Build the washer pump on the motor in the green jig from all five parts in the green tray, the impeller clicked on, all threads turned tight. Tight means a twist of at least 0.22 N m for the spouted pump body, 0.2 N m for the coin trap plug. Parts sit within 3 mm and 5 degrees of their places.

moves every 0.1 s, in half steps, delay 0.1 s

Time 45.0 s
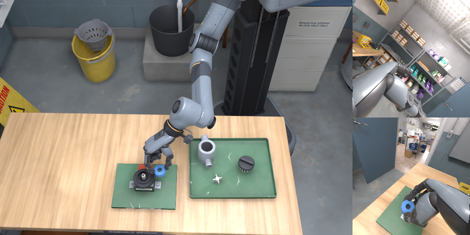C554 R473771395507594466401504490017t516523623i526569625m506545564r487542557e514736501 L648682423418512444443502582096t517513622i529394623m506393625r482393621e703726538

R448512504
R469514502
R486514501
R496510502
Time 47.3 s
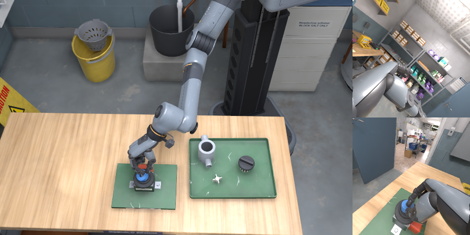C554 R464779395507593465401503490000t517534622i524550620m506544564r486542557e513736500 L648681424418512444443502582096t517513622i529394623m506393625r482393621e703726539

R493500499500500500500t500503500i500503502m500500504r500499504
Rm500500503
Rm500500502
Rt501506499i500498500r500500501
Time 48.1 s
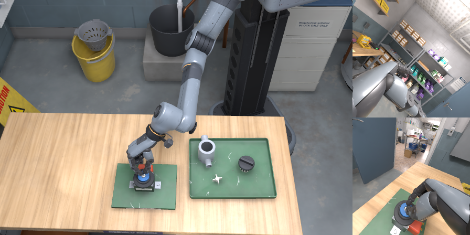C554 R463779395507594465401504490000t518539622i524553623m506544570r487541562e513736500 L647682423418512444443502582096t517513622i529394623m506393625r482393621e703726538

Rt499498502i500502502m500500505r500499504
Rt499500502i500501502
Rt500502501i500499501
R500498500t500503499i500496499
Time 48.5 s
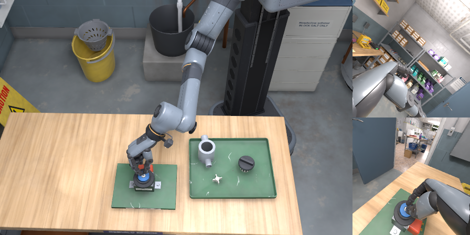C554 R463778395507594465401503490000t517539624i524554625m506544574r487540566e513736500 L648682423418512444443502582096t517513622i529394623m506393625r482393621e703726538

R509490502t501512496i499488496m500500498r500500499
R524484506t502520492i498481491m500500497r500500497
R554484509501498501500m500500497
R578488512506494503500t503514495i499487494m500500498r500500498
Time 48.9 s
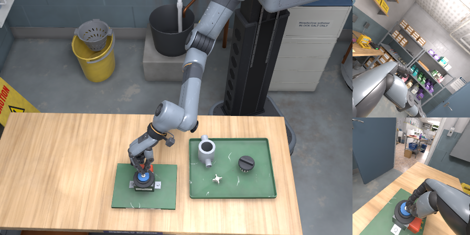C554 R466776396507594465401503490000t515543623i524550624m506544572r487540564e515737502 L648682423418512444443502582096t517513622i529394623m506393625r482393621e703726538

R598494513510490504500t503504497i500496497m500499500r500500501
R608502514513488506500t502489500i501511501m500500502r500500502e522514517
R611508514513486506500t501480500i502519501m500500503r500500503
R611510514513484506500i502518501
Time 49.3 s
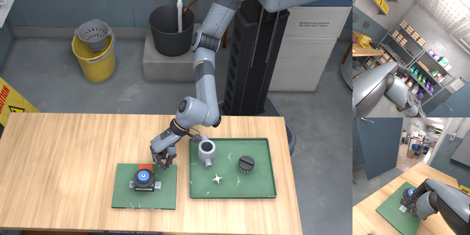C554 R488775399505596473402500482000t516538622i524555624m506543573r487540565e521741506 L648682423418512444443502582096t517513622i529394623m506393625r482393621e703726538

R613514513513484506500t500488501i501511501
R610518510513486506500t500496501m500500501
R598522508512488505500i500501500e527508494
R584524506509490505500t501501500i500499499e522504493
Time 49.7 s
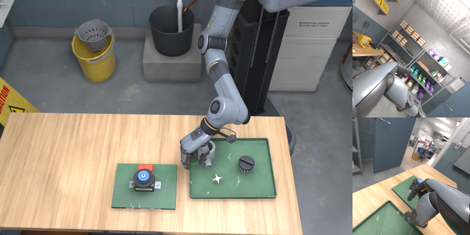C554 R509778402503598481404498473018t516523623i526570625m506544575r487540566e526743507 L648681423418512444443502582096t517513622i529394623m506393625r482393621e703726538

R565528502506494503500t501501500i500499500e521504495
R548526500
R530522497
R514518496
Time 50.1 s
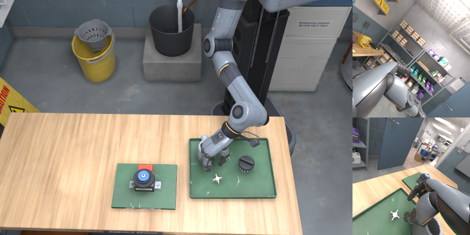C554 R525784402501599485405496468017t517523623i526569625m506544575r487540566e532744506 L648682423418512444443502582096t517513622i529394623m506393625r482393621e703725538

hold
R500502500
hold
hold
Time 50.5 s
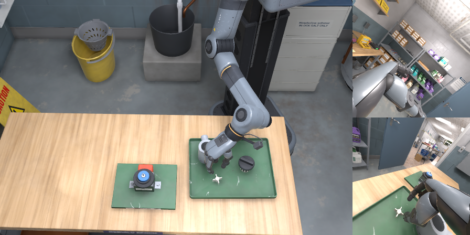C554 R526786402501599485405497468016t517524623i526569625m506544575r487540566e532744505 L648682423418512444443502582096t517513622i529394623m506393625r482393621e703725538

hold
R494496503499494499500
R488494505496488496500
R481496507491474489500
R475500510486462482500
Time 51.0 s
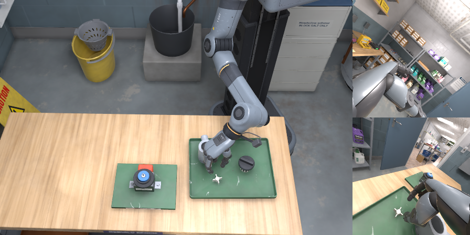C554 R525785402503599484407498464016t517524623i526569625m506544575r487540566e530744508 L648682423418512444443502582096t517513622i529394623m506393625r482393621e703725538

R472504510485456481500
R474506508486456479500
R478506507488462481500e444476538
R483506504491470483500
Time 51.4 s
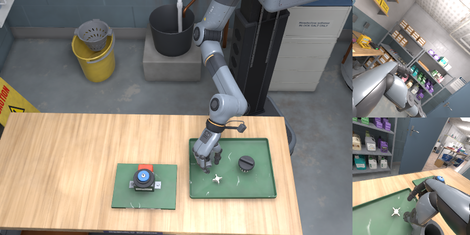C554 R520786404523595479422505437016t517524624i526569625m506544575r487540566e520741519 L648681423418512444443502582096t517513622i529394623m506393625r482393621e703725538

R489508501494482489500
R494508500497492494500
R497506500
hold
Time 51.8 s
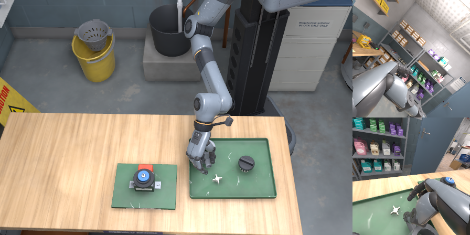C554 R518788404534592479433508426016t517524624i526569625m506544575r487540566e513738523 L648682423418512444443502582096t517513622i529394623m506393625r482393621e703726538

R500500500
hold
hold
R506508497
R512520492500498500500
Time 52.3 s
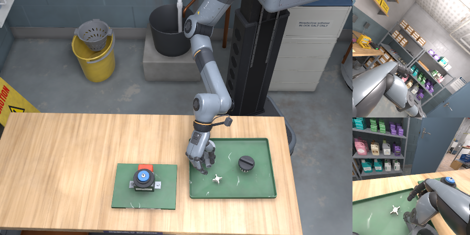C554 R518789404534592479433508426016t517524623i526569625m506544575r487540566e513738523 L648681423418512444443502582096t517513622i529394623m506393625r482393621e703726538

R519534485
R523544483
R523542483
R521536486t500502500i500496500
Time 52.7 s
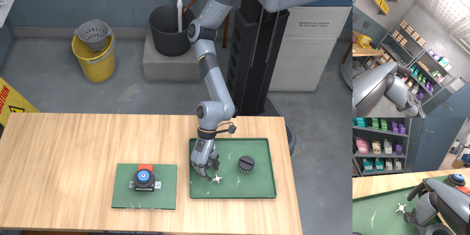C554 R523797401534592479434508425016t517524623i526569625m506544575r487540566e518740519 L648682423418512444443502582096t517513622i529394623m506393625r482393621e703726538

R515524489t500505500i499494500
R508514494i499493500
Rt500504500i499493499
R500502500t500504500i499493499
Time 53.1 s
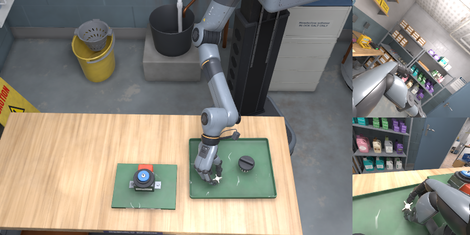C554 R525801399534592479434508425008t517528624i525562625m506544575r487540566e520742517 L648682423418512444443502582096t517513622i529394623m506393625r482393621e703726538

Rt500504500i500494500
Rt500504500i500496500
Rt500501500i500499500
Rt501511497i499490496m500500498r500500499
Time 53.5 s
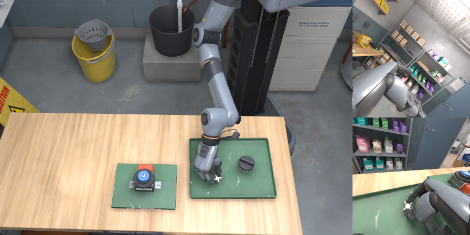C554 R525801399534592479434508425004t517531624i524558625m506544575r487540566e520742517 L648682423418512444443502582096t517513622i529394623m506393625r482393621e703726538

Rt502521492i498480490m500500497r500500497
Rt504527489i498474486m500500497
Rm500500497r500500497
Rt506526490i498475487m500500497r500500497
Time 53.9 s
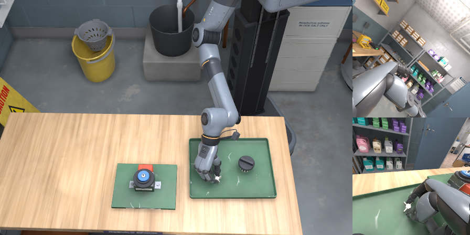C554 R525801399534592479434508425000t514534623i524555624m506544571r487540563e520742517 L648682423418512444443502582096t517513622i529394623m506393625r482393621e703726538

Rt507526490m500500497
Rm500500497r500500497
hold
R494490500t509526490m500500497r500501497
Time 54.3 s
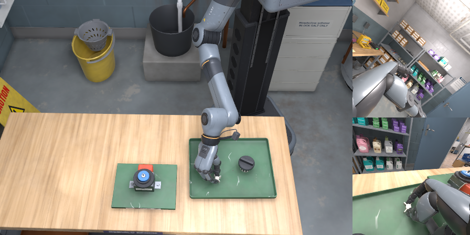C554 R525801399534592479434508425000t513534623i524555624m506544568r487540560e520742517 L648682423418512444443502582096t517513622i529394623m506393625r482393621e703726538

R483478498500502500500
R462462498500506500500t509526489m500500497r500501498
R440454497500512500500e472486501
R426450495500524500500e479488497
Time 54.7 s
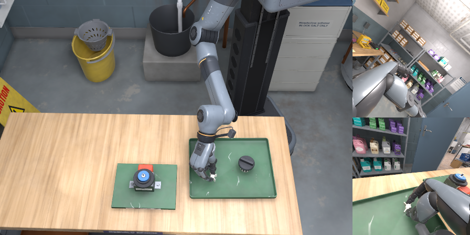C554 R517794399533592477430507429000t514534623i524555624m506544564r487542557e516740517 L648682423418512444443502582096t517513622i529394623m506393625r482393621e703725538

R419452494503534500500i498475486m500501499r500501499
R416454494503536500500
R416456494501536501500
R413460495501538501500
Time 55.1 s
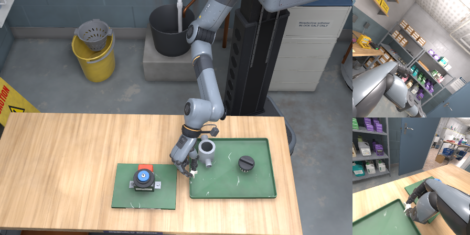C554 R498784398526592471414508449000t514534623i524555624m506545564r486543556e515739514 L648682423418512444443502582096t517513622i529394623m506393625r482393621e703725539

R413462495503538500500
R413464495503538500500t510526489e488490465
R412468493503536503500
R416474494503532503500
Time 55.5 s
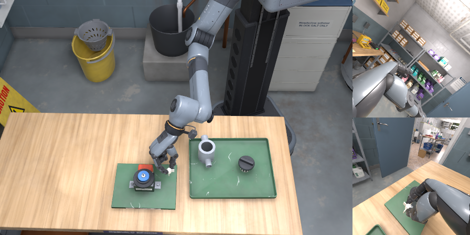C554 R479776396517593466403509476000t515534623i524555624m506545564r486543556e513737507 L648682423418512444443502582096t517513622i529394623m506393625r482393621e703725538

R423478495501526501500
R436488496500518500500
R449498497500508500500
R467506497
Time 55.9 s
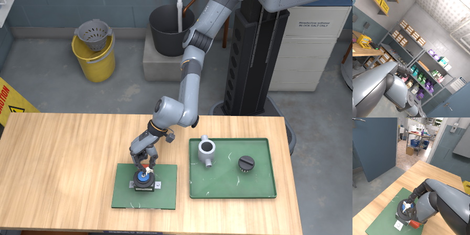C554 R466773395512593465401509489000t515534623i524555624m506545564r486543556e511735502 L648682423418512444443502582096t517513622i529394623m506393625r482393621e703725538

R482510500
R494508500
R500502500
hold
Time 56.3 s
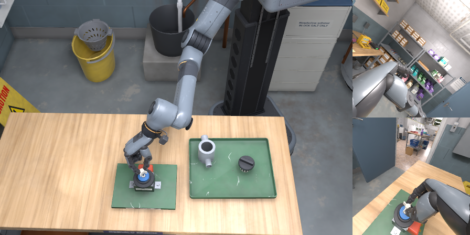C554 R462775395512593465401509489000t515534623i524555624m506545564r486543556e510734500 L648682423418512444443502582096t517513622i529394623m506393625r482393621e703725538

hold
hold
R501502501
R503504500
R503506500
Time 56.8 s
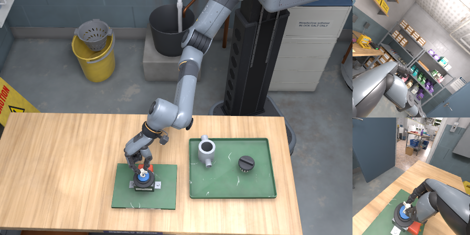C554 R462775395512593465401509489000t515534623i524555624m506545564r486543556e510734500 L648682423418512444443502582096t517513622i529394623m506393625r482393621e703725538

R503508500
R501510501
R500510500
R500510500
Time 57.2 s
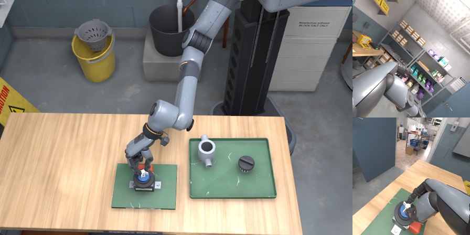C554 R463777395512593465401509489000t516534623i524555624m506545564r486543556e511734500 L648682423418512444443502582096t517513622i529394623m506393625r482393621e703725538

R500510500
R500512500
R500510500
R500510500
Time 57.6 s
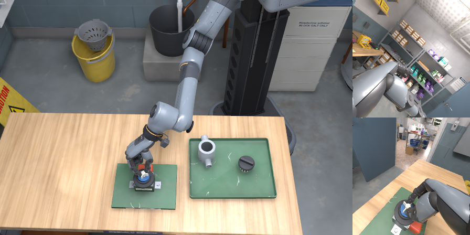C554 R462780395512593465401509489000t516534623i524555624m506545564r486543556e511735500 L648682423418512444443502582096t517513622i529394623m506393625r482393621e703725538

R500510500
R501512501t509527489i498474486
R501516501
R500520500
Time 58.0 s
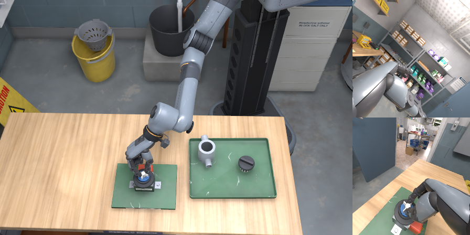C554 R462780395512593464401508489000t516534623i524555624m506545564r486543556e512735500 L648681424418512444443502582096t517513622i529394623m506393625r482393621e703725538

R500522500
R501524501
hold
hold
